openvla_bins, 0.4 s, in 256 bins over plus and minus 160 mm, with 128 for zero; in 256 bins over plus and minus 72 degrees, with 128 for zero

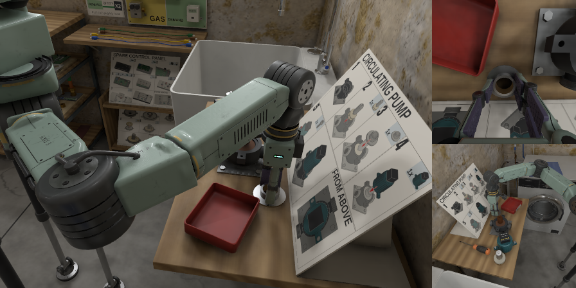R 119 96 693, -2 80 60, 14 -59 80, 40. Base. Camera 511, 2 -80 -60

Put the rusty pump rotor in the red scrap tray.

128 128 128 128 128 128 115 128 128 128
